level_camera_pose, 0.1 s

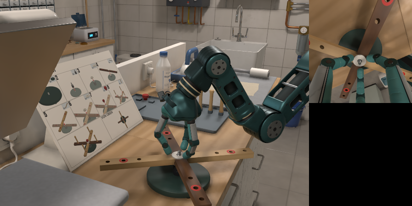R 70 390 742, 0 100 -1, 100 1 3, 38, tips 0 -28 152, 23 13 152, -23 13 152. Base. Camera 481, 0 33 94, 100 -1 0
R517597435500600499600501503038t500500500i500500500m500500500 B500500500

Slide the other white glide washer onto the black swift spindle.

R517597436500600499600500503050t500495500i505504500m494503501
